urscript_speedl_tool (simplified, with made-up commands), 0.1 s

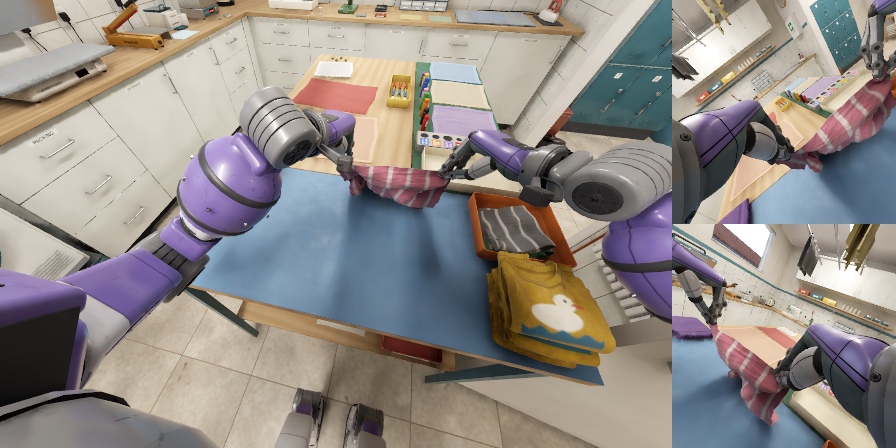R 221 294 347, -32 87 37, -18 -44 88, 0, tips 15 43 124, 23 50 126, 4 50 125, -13 47 122. L 18 294 392, 15 94 31, -40 35 -85, 0, tips 12 -44 125, 22 -48 125, 1 -50 127, -13 -47 122. Base. Camera 501, 0 80 60, 100 0 0

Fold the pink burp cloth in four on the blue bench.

right: speedl(in_tool([0.028, -0.089, 0.023, 0.02, -0.02, 0.04]), a=5)
right: rq_move(255)
right: set_thumb([0.000, 0.000, 0.000])
right: set_index([0.000, 0.000, 0.000])
right: set_middle([0.000, 0.000, 0.000])
right: set_ring([0.000, 0.000, 0.000])
left: speedl(in_tool([0.017, 0.090, 0.022, -0.09, -0.04, 0.01]), a=5)
left: rq_move(254)
left: set_thumb([0.000, 0.000, 0.000])
left: set_index([0.000, 0.000, 0.000])
left: set_middle([0.000, 0.000, 0.000])
left: set_ring([0.000, 0.000, 0.000])
set_base([0.000, 0.000, 0.00])
